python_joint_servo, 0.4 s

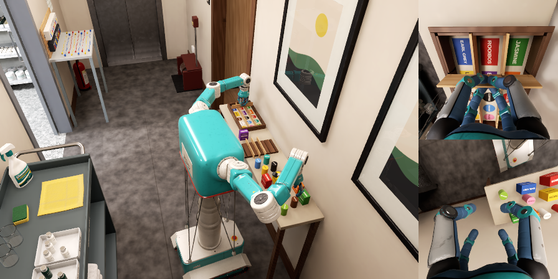R joints 82 116 -59 133 120 -95 15, 263 -411 1130, 0 -1 -100, 91 41 0, 59, tips 0 -36 123, 36 0 123, 0 36 123, -36 0 123. L joints 55 68 -47 48 -97 92 28, 496 604 924, -5 -3 -100, 77 63 -6, 2, tips 0 7 121, 8 0 122, 0 -8 122, -8 0 122. Torso joints 461. Base. Camera -431 -1201 2276, 26 72 -65, 94 -34 -1
right.servo_j([1.439, 2.031, -1.030, 2.318, 2.096, -1.654, 0.259])
right.gripper.move(0.059)
right.move_thumb(0.000, -0.036, 0.123)
right.move_index(0.036, 0.000, 0.123)
right.move_middle(0.000, 0.036, 0.123)
right.move_ring(-0.036, 0.000, 0.123)
left.servo_j([0.968, 1.184, -0.820, 0.836, -1.696, 1.598, 0.497])
left.gripper.move(0.002)
left.move_thumb(0.000, 0.007, 0.121)
left.move_index(0.008, 0.000, 0.122)
left.move_middle(0.000, -0.008, 0.122)
left.move_ring(-0.008, 0.000, 0.122)
torso.move(0.461)
base.move(0.000, 0.000, 0.000)

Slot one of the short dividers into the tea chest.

right.servo_j([1.439, 2.031, -1.030, 2.317, 2.096, -1.654, 0.258])
right.gripper.move(0.060)
right.move_thumb(0.000, -0.036, 0.122)
right.move_index(0.037, 0.000, 0.123)
right.move_middle(0.000, 0.037, 0.123)
right.move_ring(-0.037, 0.000, 0.123)
left.servo_j([0.967, 1.179, -0.823, 0.836, -1.698, 1.594, 0.503])
left.gripper.move(0.000)
left.move_thumb(0.000, -0.016, 0.102)
left.move_index(-0.028, -0.001, 0.086)
left.move_middle(0.001, 0.028, 0.087)
left.move_ring(0.027, -0.001, 0.088)
